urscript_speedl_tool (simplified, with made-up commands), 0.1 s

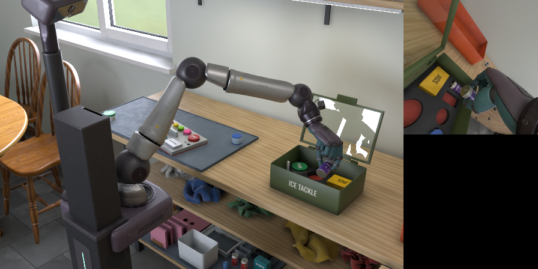R 379 750 1274, -7 98 -20, 75 -8 -66, 15, tips 15 26 124, 15 67 125, 6 45 62, -10 43 56, -22 42 51. Base. Camera 879, -1 44 90, 100 2 0

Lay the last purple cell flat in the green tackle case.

speedl(in_tool([0.023, -0.007, 0.037, 0.00, 0.19, 0.10]), a=5)
rq_move(255)
set_thumb([0.000, 0.000, 0.000])
set_index([0.000, 0.000, 0.000])
set_middle([0.000, 0.000, 0.000])
set_ring([0.000, 0.000, 0.000])
set_little([0.000, 0.000, 0.000])
set_base([0.000, 0.000, 0.00])
